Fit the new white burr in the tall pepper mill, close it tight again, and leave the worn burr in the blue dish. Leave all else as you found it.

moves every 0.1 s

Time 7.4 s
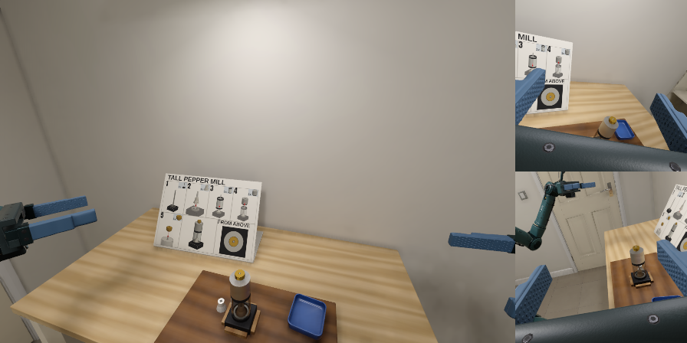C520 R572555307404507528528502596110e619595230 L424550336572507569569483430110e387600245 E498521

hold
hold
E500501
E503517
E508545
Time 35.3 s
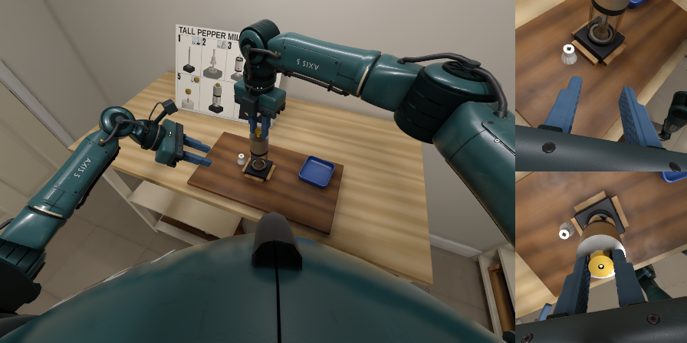C552 R501597361500600500587500451024e560543314 L467611351575564516521500402040e399592274 E504552

R500500500501445501500
R499500501501445501500
R499500501500445501500
R500500500500446501500
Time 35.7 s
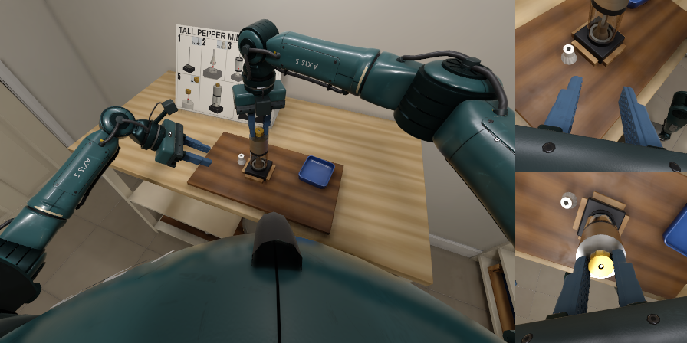C552 R501597361501600500595499533024e559542314 L467611352575564516521500402040e399592274 E504552

R500500500500446502500
R499500500500445502500
R499500500500445501500
R499500500500446501500
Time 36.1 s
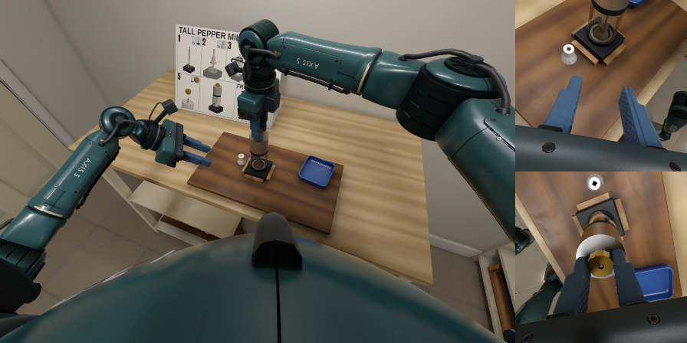C552 R501597361500600501540499592024e560542314 L467611351575564516521500402040e399592274 E504552

R500500500499446501500
R500500500499446501500
R500500500499446501500
R500500500499445501500
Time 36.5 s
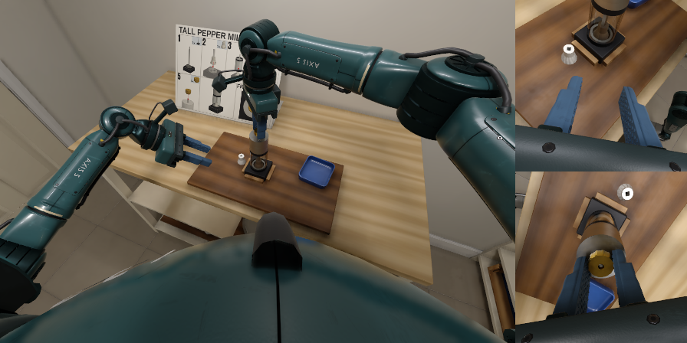C552 R501597361500600501459499591024e560541314 L467611351575564516521500402040e399592274 E504552

R500500500500445501500
R500500499500445501500
R500500500500446501500
R500500500500446500500
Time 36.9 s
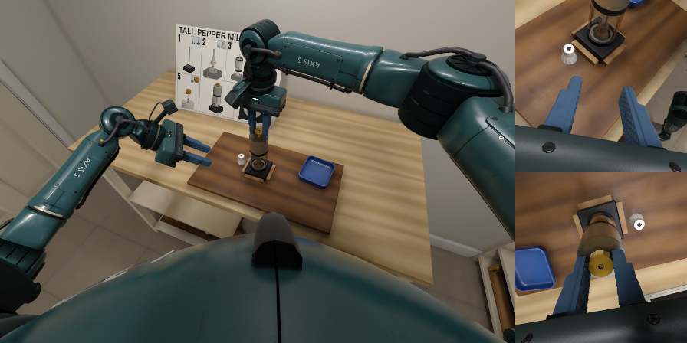C552 R501597361499600500405499531024e560541314 L467611351575564516521500402040e399592274 E504552

R500500500500445500500
R500500500500445501500
R500500500500450501515
R500500500500468501510
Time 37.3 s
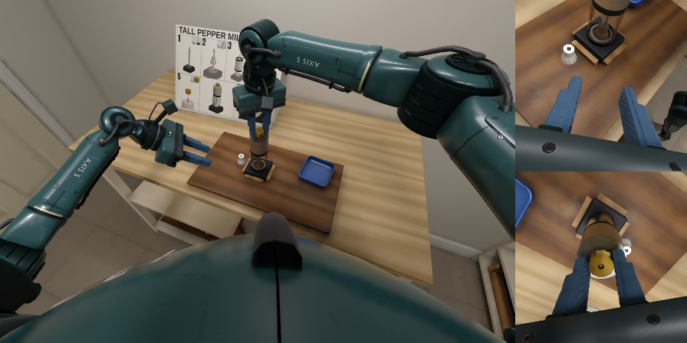C552 R501597361500600500412500453030e560541314 L467611351575564516521500402040e399592274 E504552

hold
R500500500500499500500
hold
hold
R500500500500523500500
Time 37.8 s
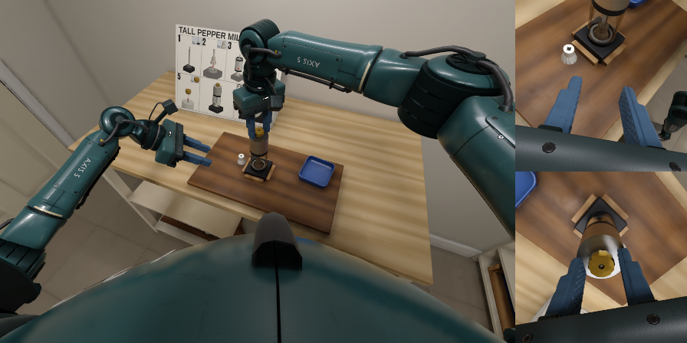C552 R501597361500600500417500445034e560541314 L467611351575564516521500402040e399592274 E504552

R500500500500546499500
R500500500499554499500
R500500500500554499500
R500500500500554499500
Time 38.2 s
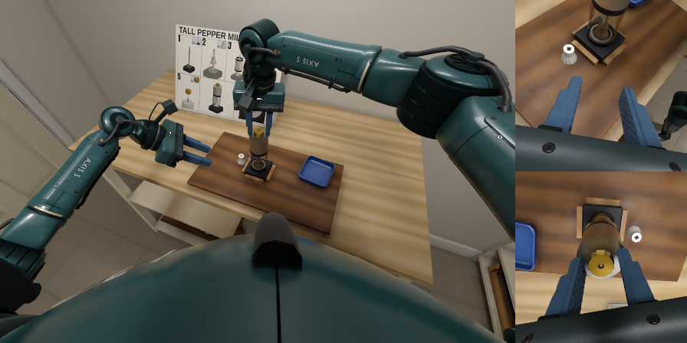C552 R501597361500600500401500517034e559541314 L467611351575564516521500402040e399592274 E504552

R500500500500554500500
R500500500500555500500
R500500500500554499500
R500500500500555499500
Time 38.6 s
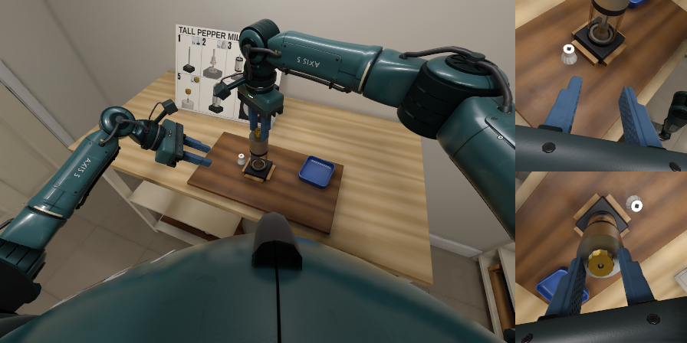C552 R501597361500600500438500578034e560541314 L467611351575564516521500402040e399592274 E504552

R500500500500554499500
R500500500500554500500
R500500500500555500500
R500500500500555499500
